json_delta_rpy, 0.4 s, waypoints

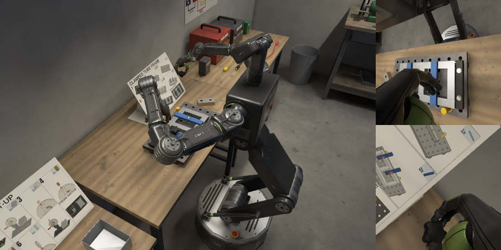R 614 -379 918, 9 -3 -100, 95 31 7, 31, tips 15 23 124, 25 68 125, 6 69 125, -10 43 56, -22 41 51. L 370 298 1071, 43 11 -90, 69 60 40, 64, tips 15 -7 124, 24 -86 126, 6 -86 125, -10 -41 66, -22 -39 60. Base. Camera -221 1087 1892, 36 -67 -65, -88 -47 1

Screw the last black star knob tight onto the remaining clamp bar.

{"right": {"position": {"x": -86.5, "y": 5.4, "z": 31.7}, "rotation": {"roll": -4.2, "pitch": -3.5, "yaw": 17.2}, "grip": 0.17, "thumb": {"thumb_x": 3.2, "thumb_y": 35.7, "thumb_z": -13.1}, "index": {"index_x": -3.7, "index_y": -19.0, "index_z": -5.8}, "middle": {"middle_x": -0.3, "middle_y": -19.6, "middle_z": -8.0}, "ring": {"ring_x": -0.1, "ring_y": 0.3, "ring_z": -0.2}, "little": {"little_x": 0.4, "little_y": 0.0, "little_z": 0.0}}, "left": {"position": {"x": 0.2, "y": -0.4, "z": 0.0}, "thumb": {"thumb_x": 0.0, "thumb_y": 0.4, "thumb_z": 0.3}, "index": {"index_x": 0.0, "index_y": 0.2, "index_z": 0.0}, "middle": {"middle_x": -0.3, "middle_y": -0.2, "middle_z": 0.0}, "ring": {"ring_x": -0.1, "ring_y": -0.1, "ring_z": 0.0}, "little": {"little_x": 0.0, "little_y": -0.4, "little_z": 0.0}}, "base": {"forward": 0.0, "left": 0.1, "turn_left": 0.0}}
